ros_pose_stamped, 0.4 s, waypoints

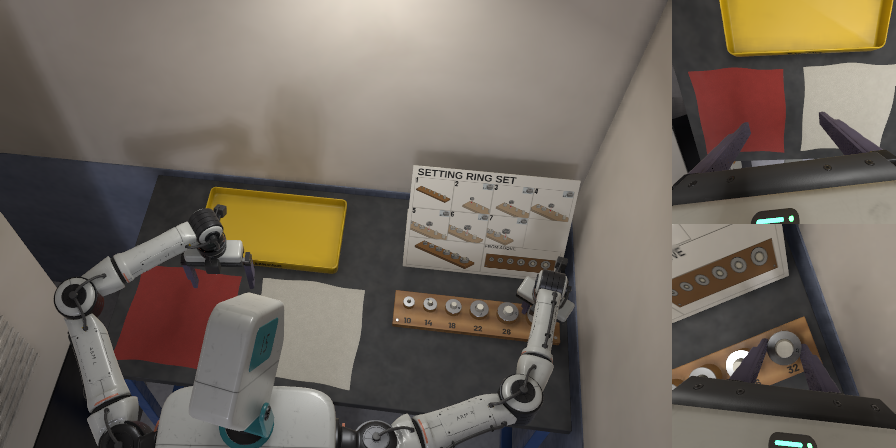R 482 -671 35, 16 -12 -98, -59 -81 0, 60. L 497 127 170, 0 0 -100, 0 -100 0, 128. Base. Camera -332 -199 1739, 54 3 -84, 3 -100 -2
right_pose: {position: {x: 0.4820, y: -0.6709, z: 0.0353}, orientation: {x: 0.945, y: -0.310, z: 0.095, w: 0.031}}
right_gripper: {position: 0.0597}
left_pose: {position: {x: 0.4975, y: 0.1273, z: 0.1700}, orientation: {x: 1.000, y: 0.001, z: 0.000, w: 0.000}}
left_gripper: {position: 0.1280}
base: {forward: 0.0000, left: 0.0000, turn_left: 0.000}

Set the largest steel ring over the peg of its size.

right_pose: {position: {x: 0.4821, y: -0.6708, z: 0.0414}, orientation: {x: 0.945, y: -0.312, z: 0.093, w: 0.033}}
right_gripper: {position: 0.0747}
left_pose: {position: {x: 0.4976, y: 0.1279, z: 0.1699}, orientation: {x: 1.000, y: 0.001, z: 0.001, w: 0.000}}
base: {forward: 0.0002, left: 0.0000, turn_left: 0.000}
